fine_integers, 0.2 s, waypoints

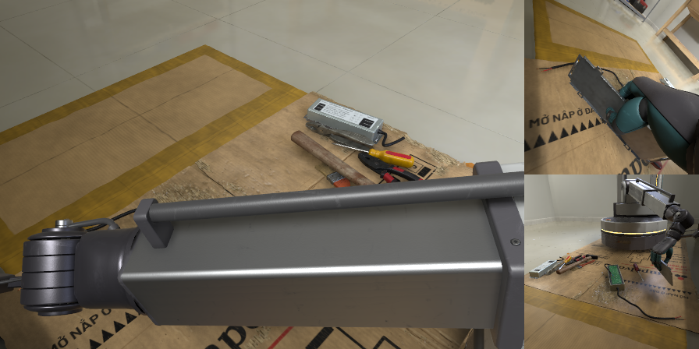R 721 342 113, 4 5 -100, 69 -72 -1, 0, tips 19 53 115, 21 64 122, 5 59 122, -12 60 118, -28 66 107. Camera 325 434 655, 51 -53 -68, -72 -69 0
72088,34212,11322,-28845,-11571,-873,0,1876,5270,11468,2124,6426,12205,473,5927,12194,-1228,6028,11780,-2775,6590,10744

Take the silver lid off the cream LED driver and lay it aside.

70583,36900,9474,-28817,-11610,-991,0,1854,6971,10364,2015,4923,11772,498,4628,11569,-1231,6081,11780,-2780,6572,10743
